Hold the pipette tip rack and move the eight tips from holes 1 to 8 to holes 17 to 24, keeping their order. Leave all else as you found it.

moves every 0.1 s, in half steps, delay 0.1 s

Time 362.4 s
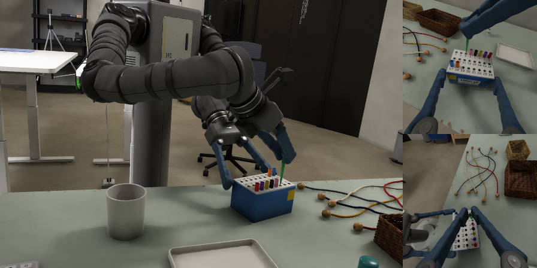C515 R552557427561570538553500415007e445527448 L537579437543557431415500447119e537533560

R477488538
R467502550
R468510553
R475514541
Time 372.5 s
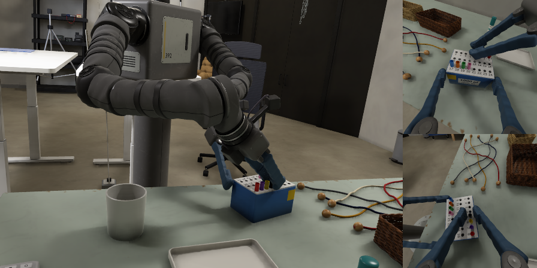C515 R547572423560571537553500415012e442532450 L537579437543557431415500447119e537533560

hold
R500498500
R500486500
R500470500500500500497
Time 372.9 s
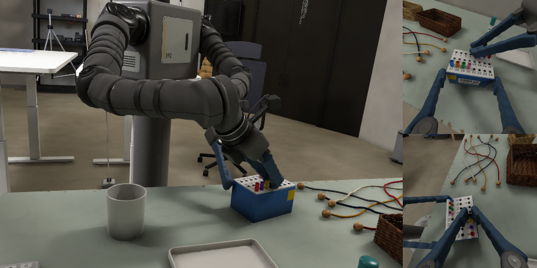C515 R547571423560571537553500415008e442531450 L537579437543557431415500447119e537533560

R500448500
R500432500
R500428500
R499438502
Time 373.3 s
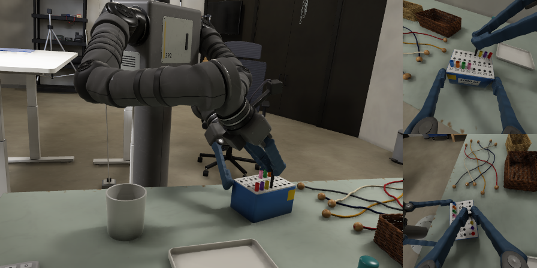C515 R547561423560571537553500415007e441527448 L537579437543557431415500447119e537533560

R495454509
R487472518
R477488538
R469502551e447522505
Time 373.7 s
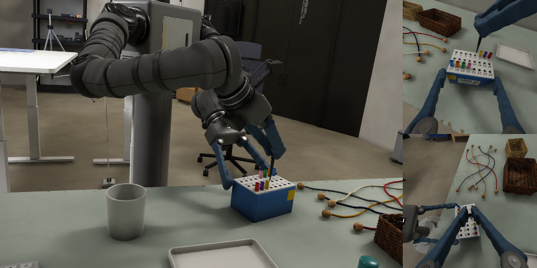C515 R545555426560571537553499415007e437526447 L537579437543557431415500447119e537533560

R469510551502500501500e448526508
R475514541
R485510524
R493506512
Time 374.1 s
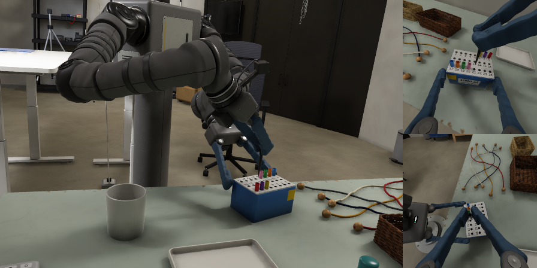C515 R540557433560571537553500415007e430529448 L537579437543557431415500447119e537533560

hold
hold
hold
R500512500
R499524502
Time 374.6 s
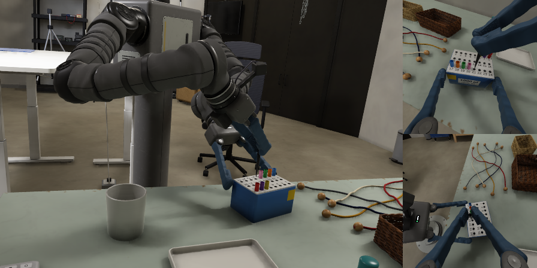C515 R540557434560571537553500415007e429529448 L537579437543557431415500447119e537533560

R499544502
R500554500
R500560500
R501556498
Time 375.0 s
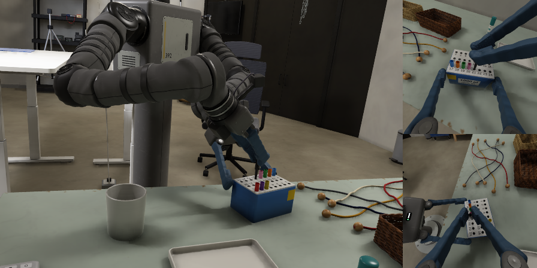C515 R540566434560571538553500415007e429533450 L537579437543557431415500447119e537533560

R500544500
R500526500
R500514500
hold
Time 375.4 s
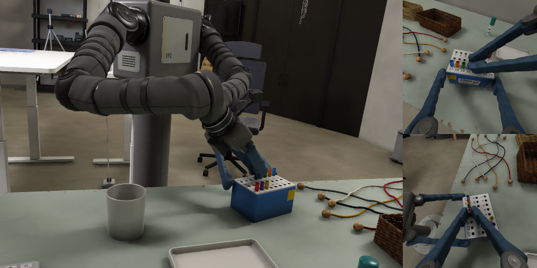C515 R540572434560571538553500415007e429535451 L537579437543557431415500447119e537533560

hold
hold
R500500500500500500508
hold
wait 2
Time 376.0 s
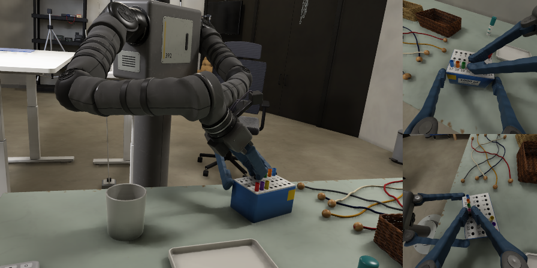C515 R540572434560571538553500415010e429535451 L537579437543557431415500447119e537533560

hold
hold
R500498500
R500484500
R499470497
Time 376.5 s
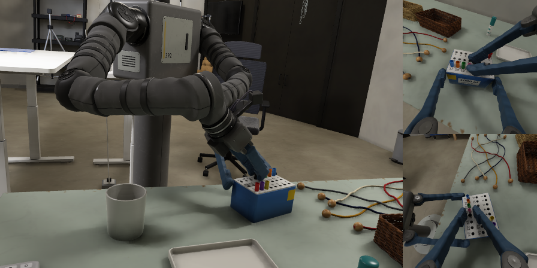C515 R540571434560571538553500415016e429535451 L537579437543557431415500447119e537533560

R502466489
R506472478
R514482457499500502500
R518492440
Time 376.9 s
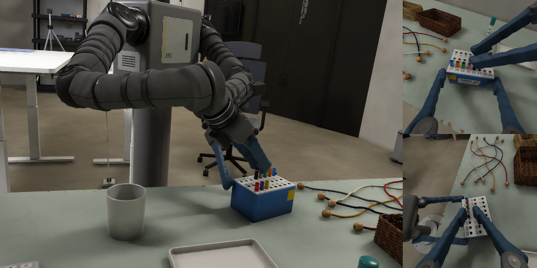C515 R541566430559571538553500415016e432531449 L537579437543557431415500447119e537533560

R518502440
R515514453
R509524470
R504530486
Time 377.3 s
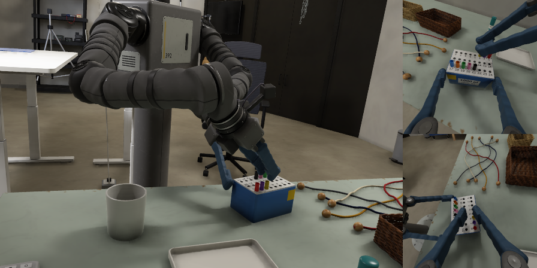C515 R543568422559571538553501415016e439529448 L537579437543557431415500447119e537533560

R500528496
R500522500
hold
hold
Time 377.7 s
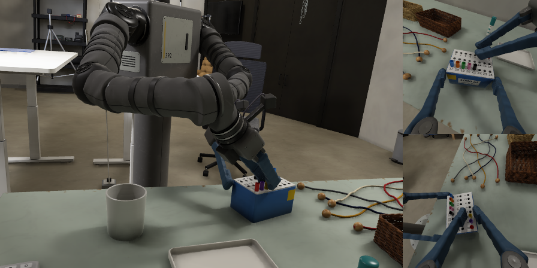C515 R544572421559571537553500415016e440530449 L537579437543557431415500447119e537533560

R500502500
hold
hold
hold
R500500500500500500491
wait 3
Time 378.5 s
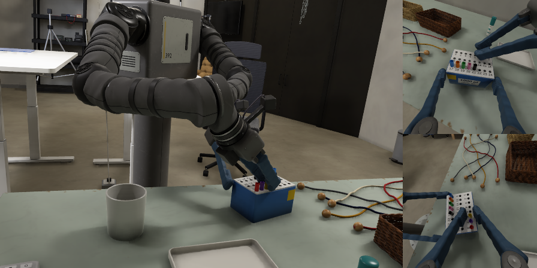C515 R544572421559572537553500415008e440530449 L537579437543557431415500447119e537533560

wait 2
R500492500
R500480500
R500458500
R500438500e500482493
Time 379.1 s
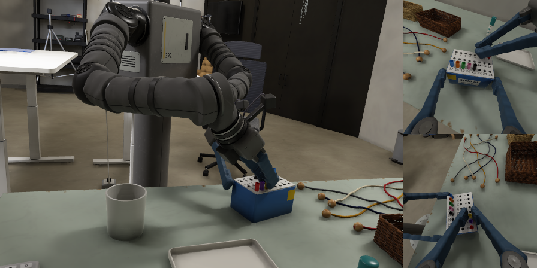C515 R544570421559572537553500415008e440529448 L537579437543557431415500447119e537533560

R500428500
R500432500
R498446503
R493464512
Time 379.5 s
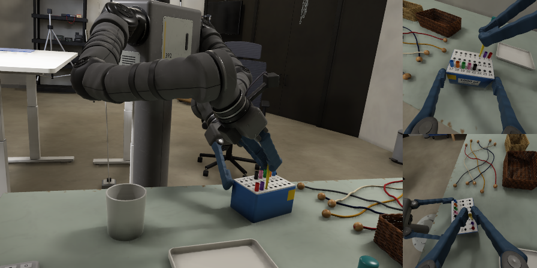C515 R544558421559572537553500415008e439525447 L537579437543557431415500447119e537533560

R483482527
R470494545
R465506554
R470512549
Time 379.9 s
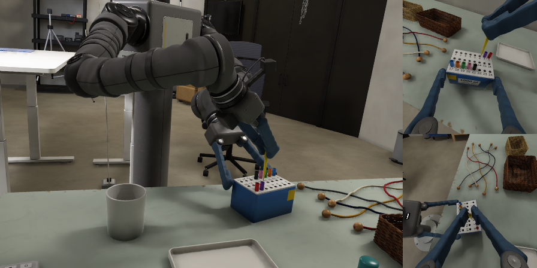C515 R540555426559572537553500415008e432526447 L537579437543557431415500447119e537533560

R479512534
R490508517
hold
hold
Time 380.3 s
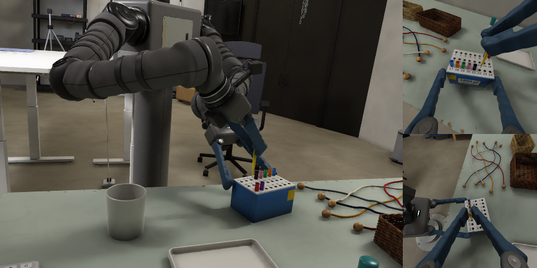C515 R537557432559572537553500415008e427528448 L537579437543557431415500447119e537533560

hold
R500512500
R499526502
R499544502
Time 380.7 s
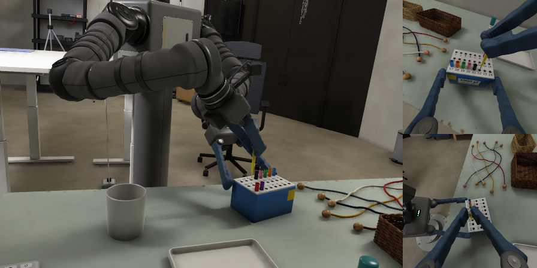C515 R537559432559572537553500415008e427529448 L537579437543557431415500447119e537533560

R500556500
R501558498
R501556498
R500542500
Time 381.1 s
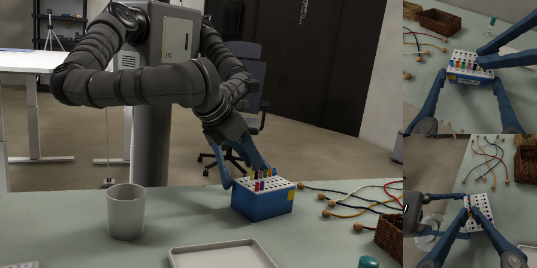C515 R537568432559571537553501415008e427532450 L537579437543557431415500447119e537533560

R500528500e502516508
R500514500
hold
hold
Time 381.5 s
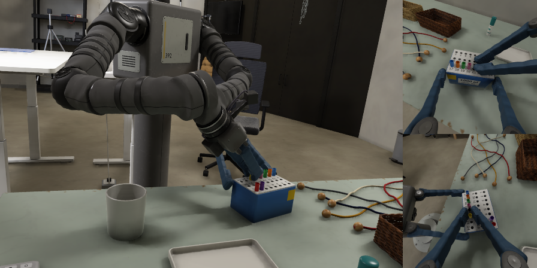C515 R537572432559572537553500415008e427534451 L537579437543557431415500447119e537533560

hold
R500500500500500500508
hold
hold
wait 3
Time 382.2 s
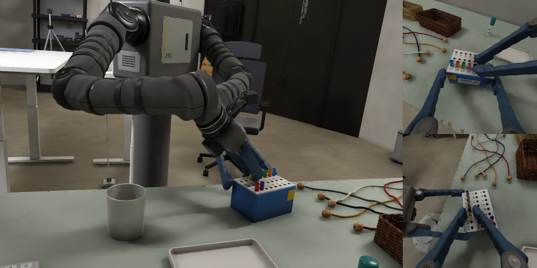C515 R537572432559571537553500415016e427534451 L537579437543557431415500447119e537533560

R500492500
R500476500
R501466494
R505466484
R511478467499500502500
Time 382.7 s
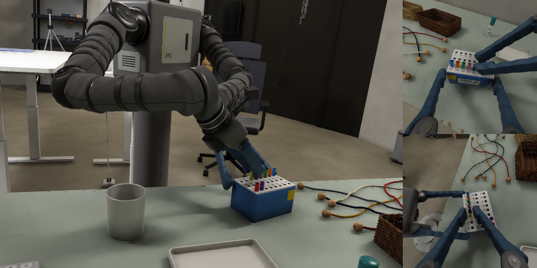C515 R537568431559571537553500415016e428532450 L537579437543557431415500447119e537533560

R516488447
R519500439
R517508445
R511518462497500501500
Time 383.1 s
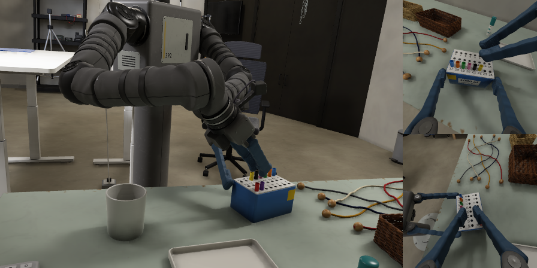C515 R540566423559572537553501415016e436529448 L537579437543557431415500447119e537533560

R505526480
R501528491
R501526498
R502518501
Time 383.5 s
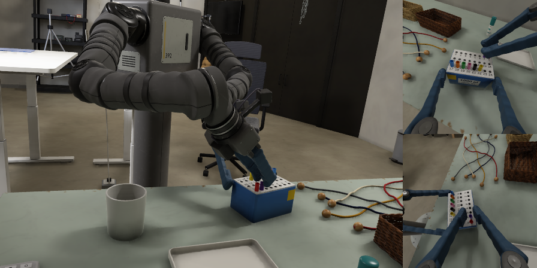C515 R541570419558572537553500415016e438529448 L537579437543557431415500447119e537533560

hold
hold
hold
R498500499500500500491
hold
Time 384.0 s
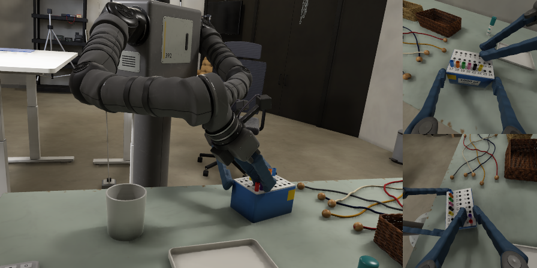C515 R541572419559572536553500415016e438530449 L537579437543557431415500447119e537533560

hold
hold
hold
hold
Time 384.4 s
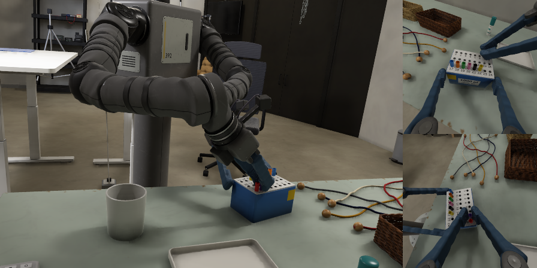C515 R541572419559572536553500415008e438530449 L537579437543557431415500447119e537533560

R500498500
R500486500
R500470500
R500448500
R500432500
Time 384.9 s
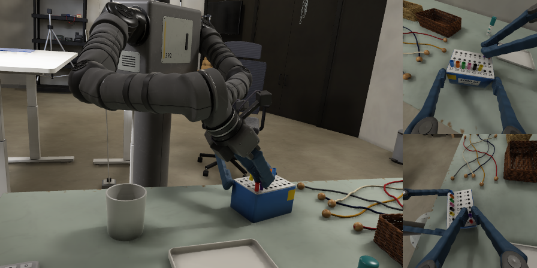C515 R541568419559572536553500415008e438528448 L537579437543557431415500447119e537533560

R501428498
R499438502
R495456509
R487472520e481502500
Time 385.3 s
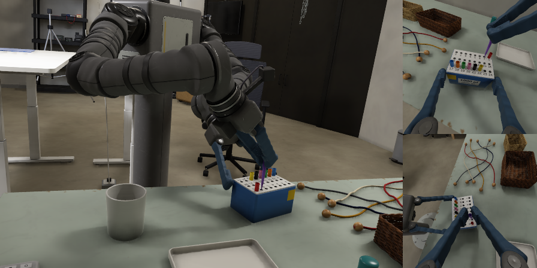C515 R540557420558573536553500415008e437523446 L537579437543557431415500447119e537533560

R477488538
R469500551
R469510551
R475514541
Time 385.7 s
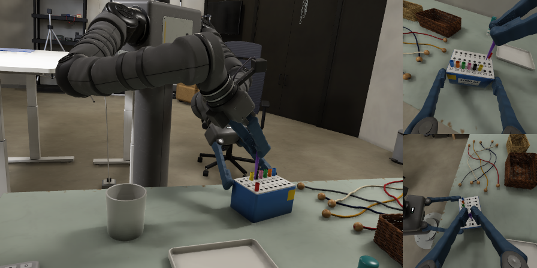C515 R536556427559573536553499415008e429526447 L537579437543557431415500447119e537533560

R485512524
R493506512
hold
R499500502
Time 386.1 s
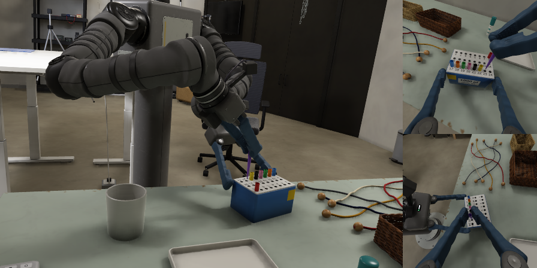C515 R534557430559572536553500415008e425527448 L537579437543557431415500447119e537533560

hold
hold
R500512500
R500524500
R500544500
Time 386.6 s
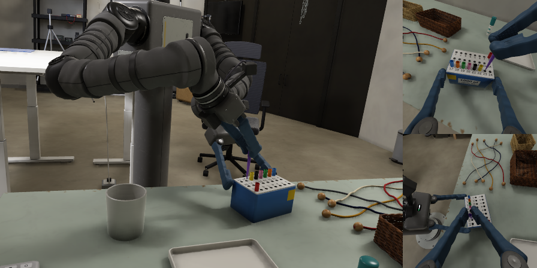C515 R534559430558572537553500415008e425528448 L537579437543557431415500447119e537533560

R500554500
R500560500
R500556500
R500542500
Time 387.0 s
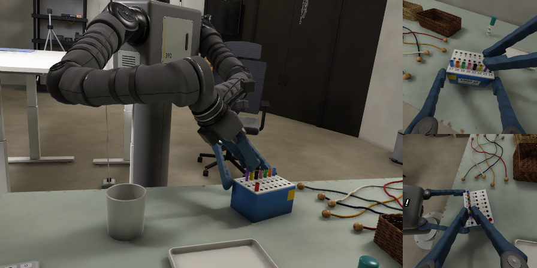C515 R534568430559572537553500415008e425531449 L537579437543557431415500447119e537533560

R500528500
R500514500
hold
R500502500
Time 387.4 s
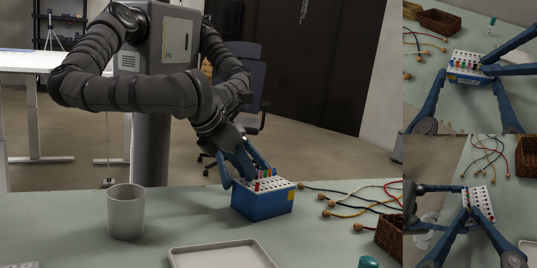C515 R534572430559572537553500415008e425533450 L537579437543557431415500447119e537533560

hold
hold
R500500500500500500508
hold
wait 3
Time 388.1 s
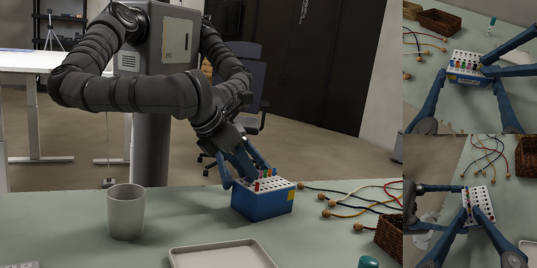C515 R534572430559572537553500415016e425533450 L537579437543557431415500447119e537533560

hold
R500492500
R500476500
R503466495
R505466484
R511476467
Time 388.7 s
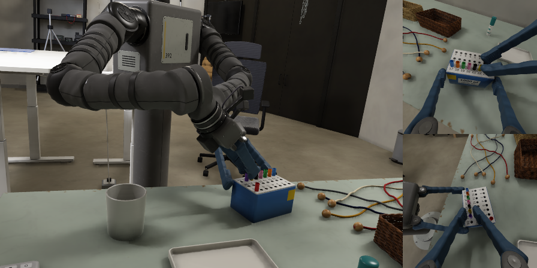C515 R534568430559572536553500415016e426531449 L537579437543557431415500447119e537533560

R516488447501500503500
R519498439
R517508445499500502500
R511518462
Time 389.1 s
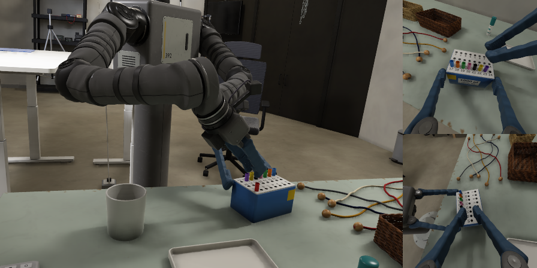C515 R537566421558573537553501415016e434527447 L537579437543557431415500447119e537533560

R505528480
R502530492
R501526498
R500516500
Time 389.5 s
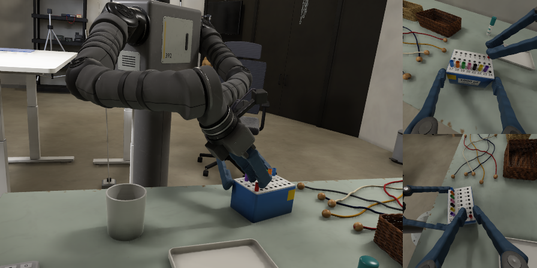C515 R538570417558573537553500415016e437528448 L537579437543557431415500447119e537533560

hold
hold
hold
R500500500500500500491
hold
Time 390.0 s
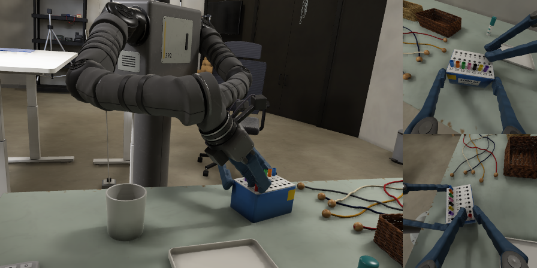C515 R538572417558573536553500415016e437528448 L537579437543557431415500447119e537533560

hold
hold
hold
hold
R500498500500500500497
